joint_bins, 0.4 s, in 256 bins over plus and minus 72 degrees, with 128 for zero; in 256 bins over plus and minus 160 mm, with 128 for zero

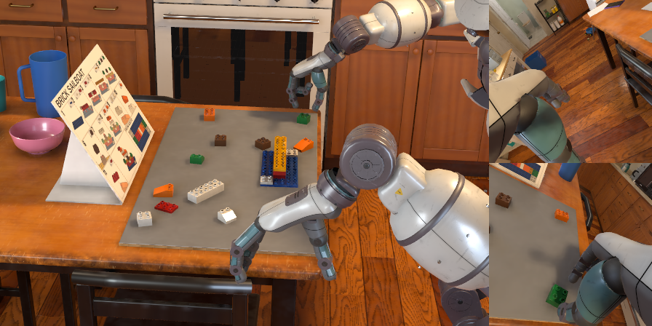R joints 122 99 -91 131 55 -64 61, 570 -506 66, 0 1 -100, 94 -34 0, 24, tips 22 27 153, 22 88 155, 8 55 92. L joints 44 71 25 110 73 -91 12, 621 594 229, 0 0 -100, -100 0 0, 119, tips 21 13 152, 30 -130 154, 6 -130 154. Torso joints 278. Base. Camera 633 1671 969, 5 -89 -45, -100 -6 1

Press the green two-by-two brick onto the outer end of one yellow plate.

128 127 128 128 127 128 129 49 128 129 128 128 128 128 128 128 128 128 128 128 128 128 128 128 255 128 128 128 128 128 128 128 128 128 128 128 128 128
